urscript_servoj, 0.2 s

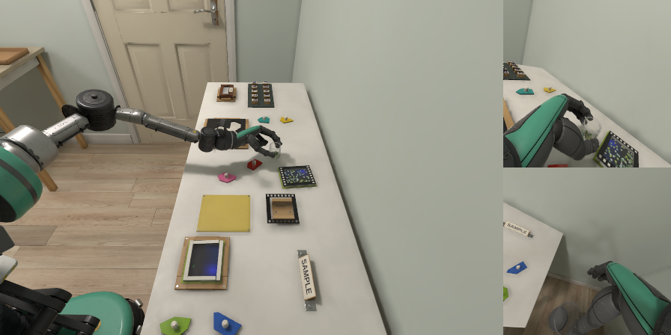R joints 127 35 -71 98 73 -103 64, 572 -98 1046, 0 -1 -100, 99 -11 0, 96, tips 15 -12 123, 21 106 124, 4 106 125, -13 107 122, -28 104 102. L joints -52 95 56 84 1 -25 161, 675 615 862, 88 -14 -45, -26 -94 -22, 32, tips 15 -20 125, 24 -67 126, 6 -66 125, -10 -42 56, -22 -42 51. Torso joints 104. Base. Camera 730 -74 1410, -14 72 -68, 98 20 1
servoj([2.2126, 0.6065, -1.2309, 1.7109, 1.2798, -1.8051, 1.1085]) # right
rq_move(0) # right
set_thumb([0.015, -0.012, 0.123]) # right
set_index([0.021, 0.106, 0.124]) # right
set_middle([0.004, 0.106, 0.125]) # right
set_ring([-0.013, 0.107, 0.122]) # right
set_little([-0.028, 0.104, 0.102]) # right
servoj([-0.9106, 1.6542, 0.9732, 1.4739, 0.0201, -0.4415, 2.8130]) # left
rq_move(171) # left
set_thumb([0.015, -0.020, 0.125]) # left
set_index([0.024, -0.067, 0.126]) # left
set_middle([0.006, -0.066, 0.125]) # left
set_ring([-0.010, -0.042, 0.056]) # left
set_little([-0.022, -0.042, 0.051]) # left
set_torso([0.104])
set_base([0.000, 0.000, 0.0000])

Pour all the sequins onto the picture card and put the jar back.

servoj([2.2109, 0.6064, -1.2324, 1.7100, 1.2789, -1.8039, 1.1083]) # right
servoj([-0.8385, 1.5888, 0.9742, 1.5166, 0.1812, -0.2870, 2.5397]) # left
rq_move(210) # left
set_thumb([0.016, -0.036, 0.122]) # left
set_index([0.023, -0.060, 0.124]) # left
set_middle([0.006, -0.059, 0.122]) # left
set_ring([-0.011, -0.043, 0.056]) # left
set_little([-0.021, -0.041, 0.051]) # left
set_base([0.000, 0.000, 0.0001])
